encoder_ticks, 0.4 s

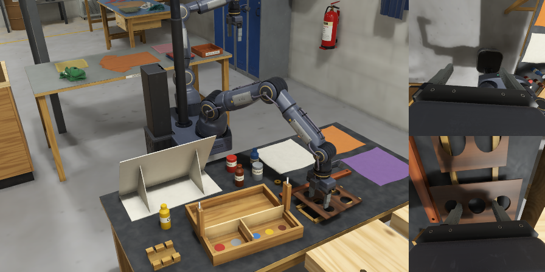R joints 60 47 -14 62 3 53 -76, 272 -715 55, 0 0 -100, 12 -99 0, 69. L joints -8 8 3 73 -21 103 7, 408 272 483, 0 0 -100, 0 -100 0, 110. Torso joints 590. Base. Camera -620 -1711 1060, 33 81 -48, 92 -40 -4
2726,2578,1886,2758,2087,2655,1183,69,1959,2134,2084,2879,1814,3215,2129,110,590,0,0,2048

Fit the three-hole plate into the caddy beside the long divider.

2725,2568,1885,2759,2085,2664,1183,63,1959,2134,2084,2880,1814,3215,2128,110,590,0,0,2048
